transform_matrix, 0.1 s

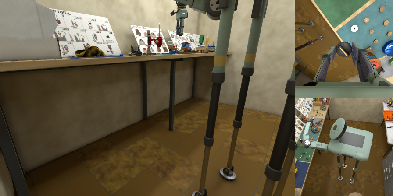R 644 -206 948, -1 1 -100, 91 -42 -1, 45. Base. Camera -223 732 802, 78 -55 -30, -58 -81 -2
matrix: 0.419 0.908 -0.006 0.644 0.908 -0.419 0.006 -0.206 0.003 -0.008 -1.000 0.948; gripper: 0.045
base: 0.000 0.000 0.000

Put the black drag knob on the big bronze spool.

matrix: 0.426 0.905 0.004 0.665 0.905 -0.426 0.000 -0.261 0.002 0.004 -1.000 0.946; gripper: 0.038
